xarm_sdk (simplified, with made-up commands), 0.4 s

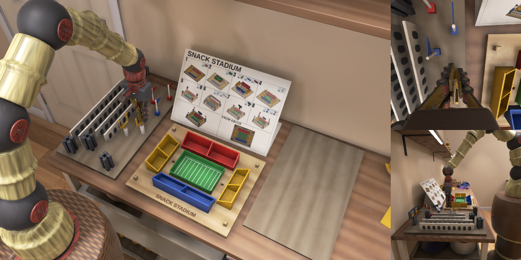R 582 82 88, 0 0 -100, 5 -100 0, 5. Base. Camera -91 -569 1085, 55 34 -76, 51 -86 -1
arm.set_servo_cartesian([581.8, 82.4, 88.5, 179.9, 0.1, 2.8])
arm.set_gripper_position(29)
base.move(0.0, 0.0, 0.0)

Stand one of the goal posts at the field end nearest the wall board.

arm.set_servo_cartesian([581.7, 80.4, 113.6, 179.9, 0.1, 2.8])
arm.set_gripper_position(0)
